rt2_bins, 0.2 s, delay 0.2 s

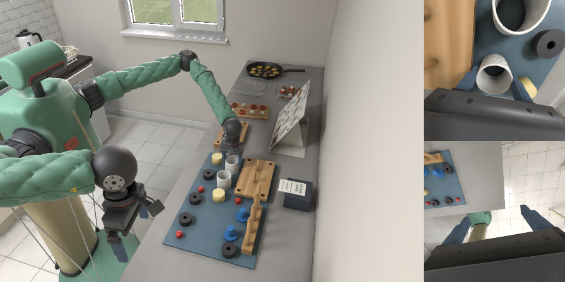R 653 -489 1311, 0 0 -100, 0 -100 0, 110. L 775 248 922, 0 0 -100, -99 13 0, 67. Base. Camera 935 -865 1900, -18 78 -60, 98 21 -3

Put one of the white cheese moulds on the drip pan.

0 128 128 128 128 128 128 0 128 131 141 128 128 128 109 128 128 128
